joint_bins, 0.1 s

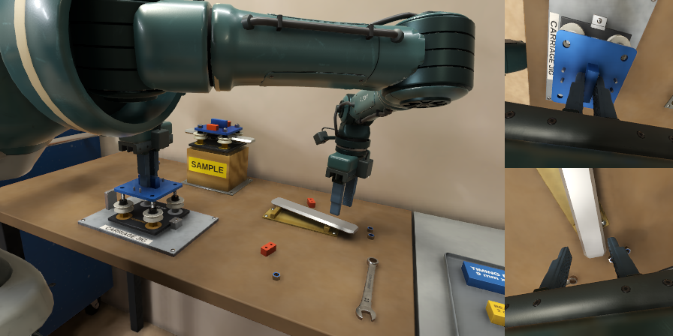R joints 93 64 -111 87 -87 72 -53, 477 -406 72, 1 1 -100, 97 -26 0, 53. L joints 90 12 -101 115 -95 80 14, 306 -20 105, 0 0 -100, 100 0 0, 13. Torso joints 415. Base. Camera -208 -483 365, 87 38 -32, 41 -91 6

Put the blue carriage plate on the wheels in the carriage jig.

127 128 128 127 128 127 127 122 128 128 128 128 128 128 128 0 128 128 128 128
